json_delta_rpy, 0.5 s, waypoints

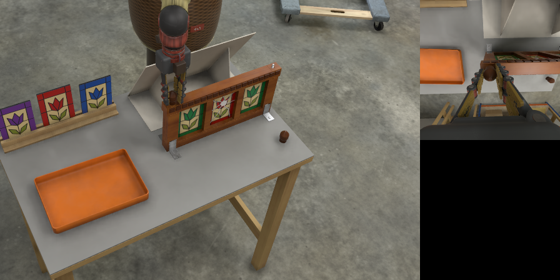R 636 -329 237, 2 1 -100, -6 100 1, 29. Base. Camera 1641 -870 1354, -54 38 -75, 48 87 9

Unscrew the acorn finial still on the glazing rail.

{"arm": {"position": {"x": -3.4, "y": -0.6, "z": 0.2}, "rotation": {"roll": -1.7, "pitch": 0.6, "yaw": 70.4}, "grip": 0.00}}
